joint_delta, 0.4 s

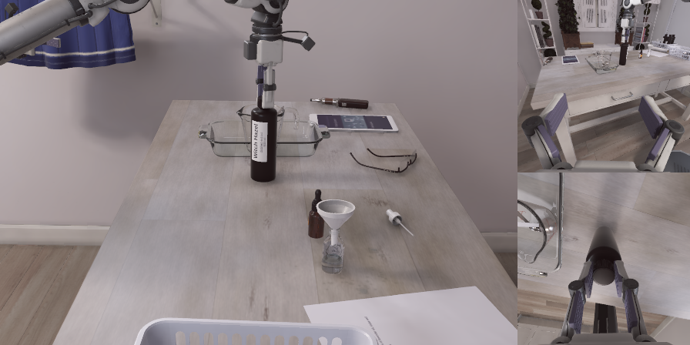R joints 121 10 43 -5 -77 -166, 714 -357 1070, -1 0 -100, -37 -93 0, 29. L joints 167 88 109 6 -42 74, 507 361 1088, 48 -88 -7, -88 -48 -2, 96. Torso joints 657. Camera -125 -1372 1452, 58 71 -39, 78 -63 1

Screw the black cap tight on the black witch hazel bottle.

R492501506503516712471 L475471499554496453500
